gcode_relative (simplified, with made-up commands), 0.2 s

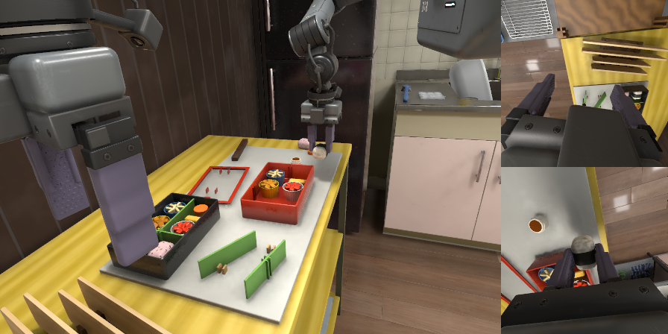R 267 -230 957, 0 0 -100, -97 24 0, 35. L 419 419 1150, 0 0 -100, 90 -43 0, 94. Base. Camera 244 593 1279, 24 -88 -41, -97 -23 -8

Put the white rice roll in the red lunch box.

T1 G91 G1 X26.2 Y36.0 Z2.4 A0.0 B0.0 C1.3 S35.0
